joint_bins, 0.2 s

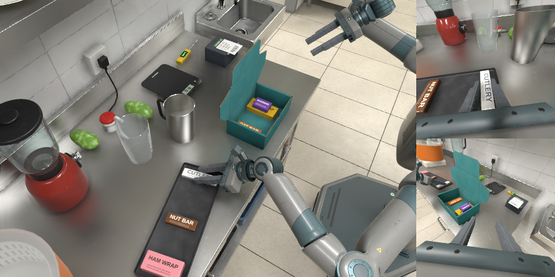R joints 85 38 -39 137 -107 101 56, 545 -116 206, 70 41 -59, 51 -86 0, 59. L joints 76 71 -70 110 -134 59 54, 736 477 25, 82 9 -56, 11 -99 1, 33. Torso joints 544. Base. Camera 459 981 968, 27 -55 -79, -91 -42 -1

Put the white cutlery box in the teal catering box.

128 128 128 128 128 128 128 118 128 128 128 128 128 128 128 59 128 128 128 128
